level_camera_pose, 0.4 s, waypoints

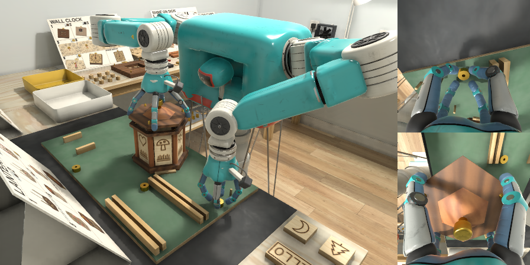R -104 366 772, 0 100 1, -100 0 2, 126, tips 0 -81 118, 80 0 119, 0 80 119, -81 0 118. L 61 491 570, 0 100 0, -25 0 -97, 30, tips 0 22 123, 22 0 123, 0 -22 123, -22 0 123. Base. Camera 524, 1 48 88, 100 -2 0
R474592443500600501400500502126t500500500i500500500m500500500r500500500 L515623393500600500475500403030t500500500i500500500m500500500r500500500 B500500500

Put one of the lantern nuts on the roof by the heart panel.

R474593443500600500400500502126t500508504i482500506m500483507r517500507 L515625393500600500475500403028t500498500i498500500m500502500r503500500
